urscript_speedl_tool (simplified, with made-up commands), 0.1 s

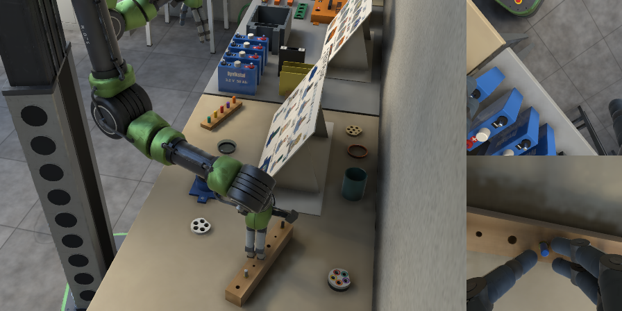R 56 894 755, 3 99 -10, -25 -9 -96, 13, tips 0 -15 145, 12 15 147, -12 15 146. L -138 760 1594, 0 100 0, -56 0 83, 126, tips 0 75 145, 12 -74 147, -12 -74 147. Base. Camera 1802, 0 64 77, 100 0 0

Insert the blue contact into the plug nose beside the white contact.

right: speedl(in_tool([0.000, 0.000, 0.000, 0.00, 0.00, 0.00]), a=5)
right: rq_move(231)
right: set_thumb([0.000, 0.021, 0.000])
right: set_index([0.000, -0.036, 0.007])
right: set_middle([0.000, -0.022, 0.000])
left: speedl(in_tool([0.000, 0.000, 0.000, 0.00, 0.00, 0.00]), a=5)
left: rq_move(0)
left: set_thumb([0.000, 0.000, 0.000])
left: set_index([0.000, 0.000, 0.000])
left: set_middle([0.000, 0.000, 0.000])
set_base([0.000, 0.000, 0.00])
